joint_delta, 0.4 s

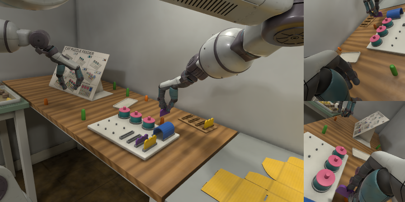R joints 85 57 -106 98 114 -33 -56, 610 -208 107, 3 6 -100, 25 97 6, 0, tips 22 46 152, 34 67 155, 9 68 154. L joints 14 66 -26 125 57 -51 3, 482 277 135, 1 0 -100, -76 65 0, 30, tips 22 -33 153, 34 -83 155, 9 -84 154. Torso joints 561. Base. Camera -222 -571 473, 83 44 -35, 49 -87 8

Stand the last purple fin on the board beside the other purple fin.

R515551441641393553591499t502515495i498492496m499494496 L500499499500499499500499t500500500i500500501m500500500 B500500500
